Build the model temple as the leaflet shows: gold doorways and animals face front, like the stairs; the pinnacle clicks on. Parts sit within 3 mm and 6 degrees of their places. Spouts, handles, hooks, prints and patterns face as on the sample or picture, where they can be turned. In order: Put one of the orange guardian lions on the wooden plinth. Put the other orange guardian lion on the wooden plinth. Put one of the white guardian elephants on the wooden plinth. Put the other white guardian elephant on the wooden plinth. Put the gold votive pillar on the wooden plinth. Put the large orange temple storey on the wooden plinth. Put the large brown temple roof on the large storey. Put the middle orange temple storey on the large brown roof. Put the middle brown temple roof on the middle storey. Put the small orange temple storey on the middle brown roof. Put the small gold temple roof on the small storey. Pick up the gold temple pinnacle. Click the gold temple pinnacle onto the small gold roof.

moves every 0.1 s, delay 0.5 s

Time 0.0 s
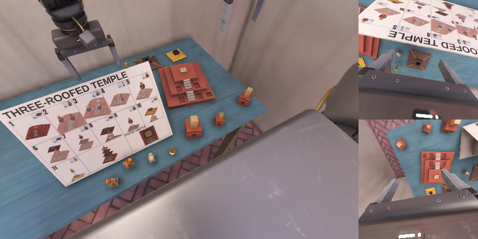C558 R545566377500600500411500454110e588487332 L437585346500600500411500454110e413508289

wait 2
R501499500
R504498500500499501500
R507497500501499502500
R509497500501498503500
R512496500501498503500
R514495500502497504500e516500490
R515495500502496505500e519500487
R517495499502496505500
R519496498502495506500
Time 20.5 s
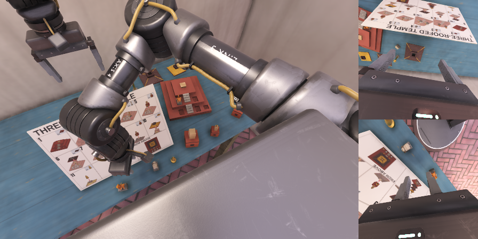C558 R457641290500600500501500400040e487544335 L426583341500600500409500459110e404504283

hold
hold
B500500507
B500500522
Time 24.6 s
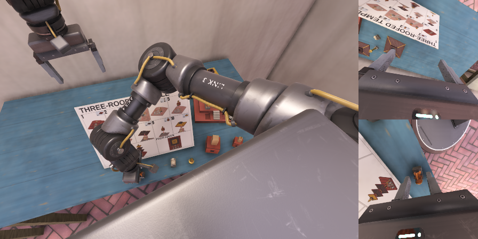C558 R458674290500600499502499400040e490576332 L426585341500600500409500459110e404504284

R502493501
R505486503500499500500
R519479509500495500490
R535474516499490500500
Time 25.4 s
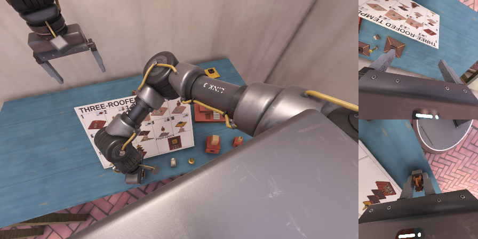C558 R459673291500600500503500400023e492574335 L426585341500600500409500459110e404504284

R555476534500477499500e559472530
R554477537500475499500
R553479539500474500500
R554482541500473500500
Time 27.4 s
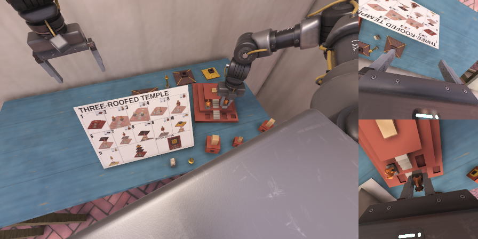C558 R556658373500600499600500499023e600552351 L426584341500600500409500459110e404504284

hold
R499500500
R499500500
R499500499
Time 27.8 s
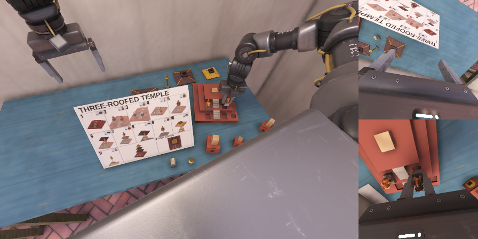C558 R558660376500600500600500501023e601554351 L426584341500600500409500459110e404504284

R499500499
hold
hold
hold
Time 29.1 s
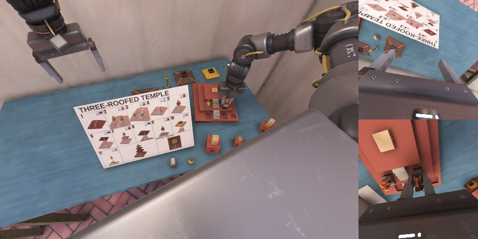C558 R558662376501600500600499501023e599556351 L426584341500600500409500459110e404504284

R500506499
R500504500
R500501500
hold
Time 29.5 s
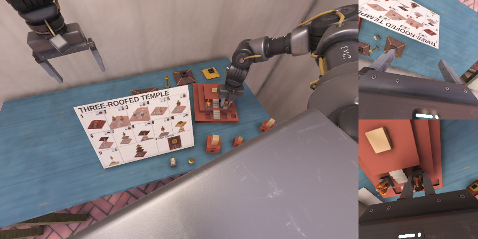C558 R558666376501600500600499501023e598558352 L426584341500600500409500459110e404504284

hold
R500501500500500500510
R500501500500500500508
hold
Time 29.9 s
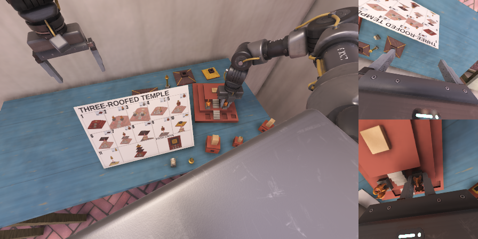C558 R558668376501600500600499501023e598559352 L426584341500600500409500459110e404504284

hold
R500498500
R500491500
R500481500
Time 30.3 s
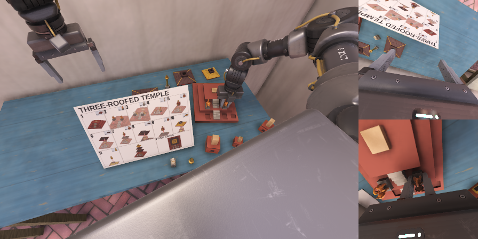C558 R558668376500600500600500501028e598559352 L426584341500600500409500459110e404504284

R500470500
R496464500500502500500
R483471504500511500500
R468482508500523500509e476492513
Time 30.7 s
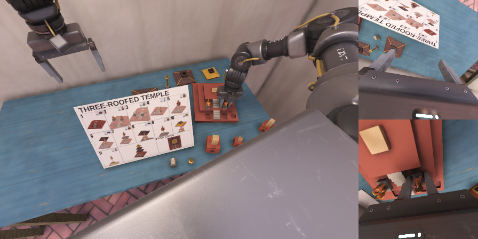C558 R558668376500600500600500501031e598558352 L426584341500600500409500459110e404504284

R451492513499537500500
R439497516499548500500
R437502516500555500500
R440503515500557500500
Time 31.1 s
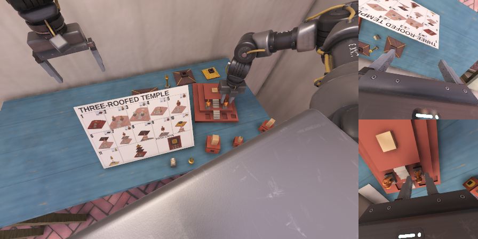C558 R557655376500600500600500498031e600553351 L426584341500600500409500459110e404504284

R442507514500558500500e443515511
R443511514500557500500e441517507
R441514515501556500500e437521503
R438516516500555500500e431523497
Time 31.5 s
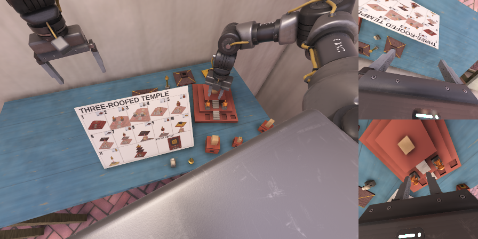C558 R536653381500600500583500445040e581556359 L426585341500600500409500459110e404505284

R443515514500546500500
R452513512501536500500
R467510508501522500500
R480508505501511500500
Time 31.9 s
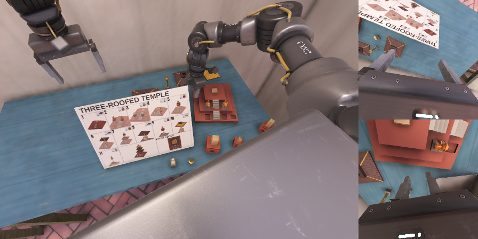C558 R511657388500600499515499401040e556563362 L426585341500600500409500459110e404505284

R492504504501504500500
R498502502
hold
hold
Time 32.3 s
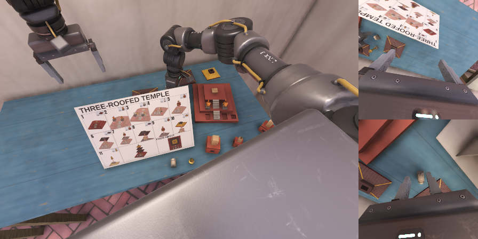C558 R489663393500600499456499410040e531570357 L426585341500600500409500459110e404504284

hold
hold
hold
R501499500
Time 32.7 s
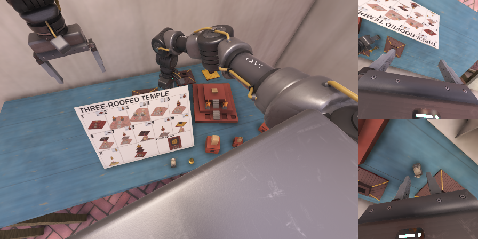C558 R486664394500600500450500413040e526571356 L426585341500600500409500459110e404504284

hold
hold
hold
R501506499500503500500
R501513499500505500500
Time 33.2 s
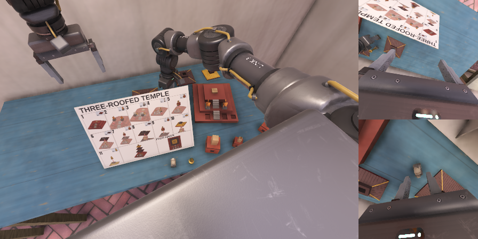C558 R486664394500600500451500413040e527571356 L426585341500600500409500459110e404504284

R501523500
R500527501
R500525499
R500515500500500500477
R500507500
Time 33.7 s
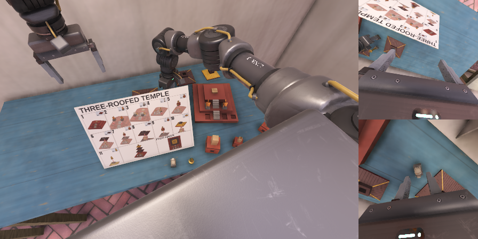C558 R486666394500600500448500414040e526573356 L426585341500600500409500459110e404504284

hold
hold
R500499500
R501493500
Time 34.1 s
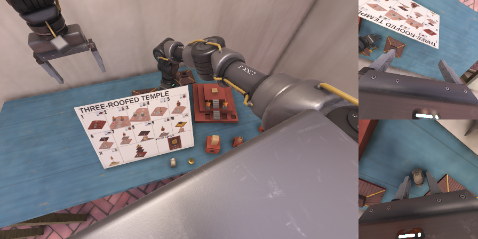C558 R486676394500600500447500415040e520579351 L426585341500600500409500459110e404504284

R505486500500498500500
R519480500500486500490
R536476499500472500500
R548474495500459500500e567471521
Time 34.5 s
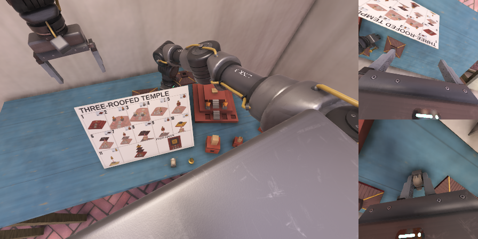C558 R486677394500600500447500415023e519580351 L426585341500600500409500459110e404504284

R551474490499450500500e565468515
R548476484499446500500e559469509
R542477480499445500500e552471504
R538477477500444500500
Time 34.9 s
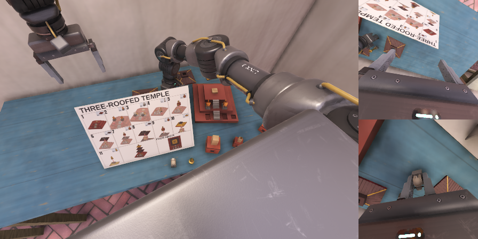C558 R492671394500600500458500409023e535574358 L426585341500600500409500459110e404504284

R536478474499445500500
R535480469499446500500
R534485465499447500500
R530496461500452499500e534490491
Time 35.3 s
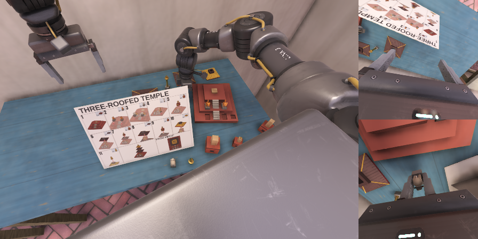C558 R511660389500600500528500404023e560561362 L426585341500600500409500459110e403505284

R524509461500462499500e523498493
R516524470500475500500
R509534481499487500500
R504531491499495500500
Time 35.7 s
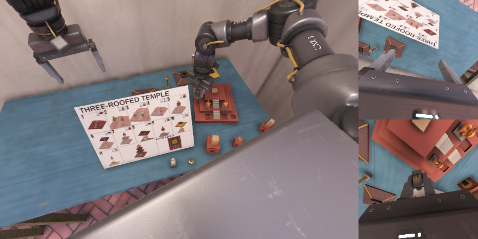C558 R526652378500600500588500453023e579552360 L426585341500600500409500459110e404504284

R501521497
R500510499
hold
hold
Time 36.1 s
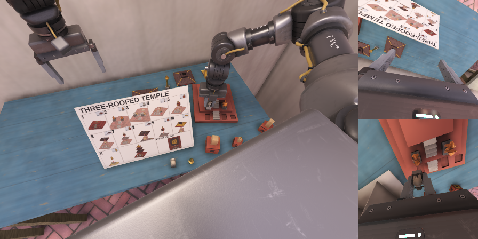C558 R535658364500600500600500499023e585555358 L426585341500600500409500459110e404505284

R500499500
R500500501
R500504501
R500507501500501500500
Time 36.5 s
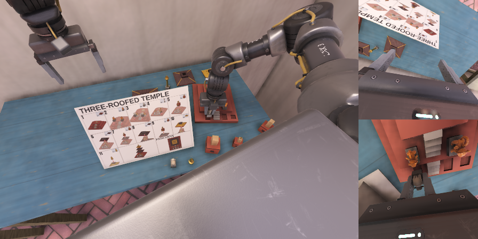C558 R536666362500600499600500501023e584559357 L426585341500600500409500459110e404505284

R500508501
R500507500
R500508500
R500510500
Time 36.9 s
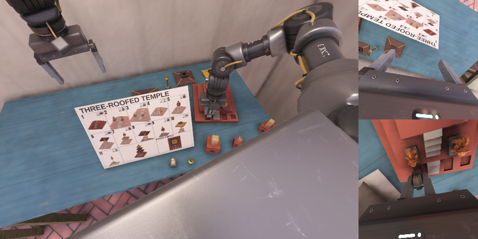C558 R536666363500600500600500501023e584559358 L426585341500600500409500459110e404505284

R500510500
R500508500
R500507500
R500506500
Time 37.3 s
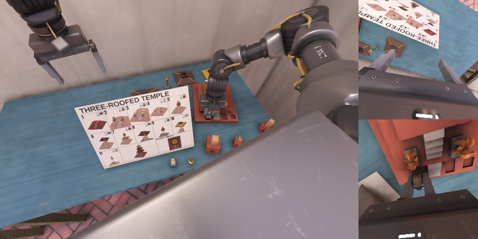C558 R536669363500600499600500500023e583562358 L426585341500600500409500459110e404505284

R500504500
hold
hold
R500501500500500500510
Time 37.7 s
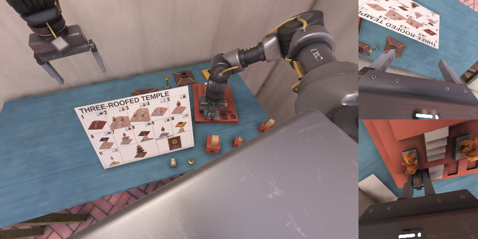C558 R536673363500600499600500500023e582564358 L426585341500600500409500459110e404505284

R500501500500500500508
hold
hold
R500495500
R500486499
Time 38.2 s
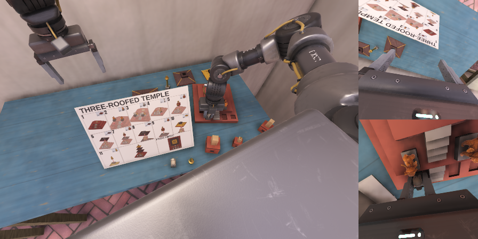C558 R536674363500600500600500500023e582565358 L426585341500600500409500459110e404505284

R499474498e505483501
R499464496e506476501
R497458487e507474500
R495457470e507477499
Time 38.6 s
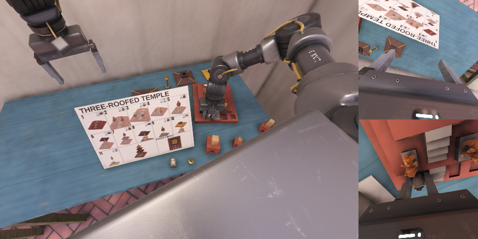C558 R536674363500600500600500500031e582565357 L426585341500600500409500459110e404505284

R489462454500499500509e496481502
R483469444500498500500
R476482440500497499500
R468495440499497500500
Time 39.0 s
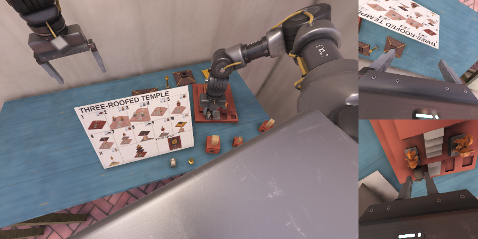C558 R536662362500600500600500500031e585555358 L426585341500600500409500459110e404504284

R463510442499497500500
R460519446499498500500e415524505
R456524450499498500500e410529495
R453525455499498500500e416529487
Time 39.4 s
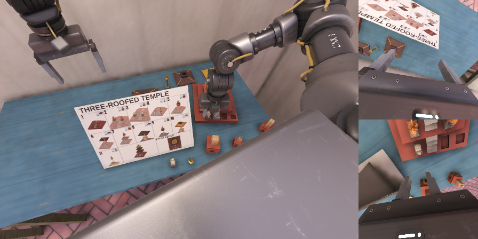C558 R531647343500600501600500502040e578549360 L426584341500600500409500459110e404504284

R453523462500498500500
R457519470500498500500
R465515479
R477511488
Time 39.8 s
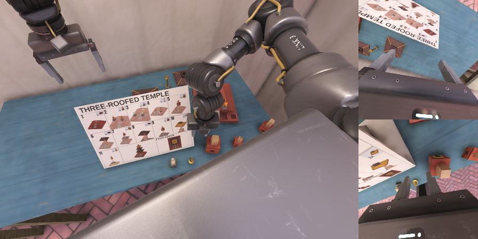C558 R515652320500600500600500506040e545559362 L426585341500600500409500459110e404504284

R489507495
R496503498
hold
hold
